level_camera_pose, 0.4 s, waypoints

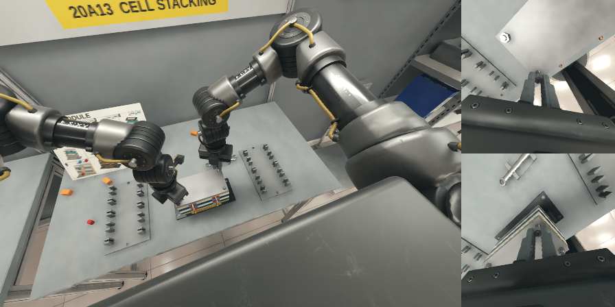R -51 561 344, 0 100 0, 99 0 -17, 12. L -187 561 211, 0 100 0, 84 0 -55, 12. Base. Camera 1601, 0 81 59, 100 0 0
R487640336500600500599500483012 L453640303500600500584500445012 B500500500

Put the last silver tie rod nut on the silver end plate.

R487643336500600500599500483000 L453642303500600499584500445000
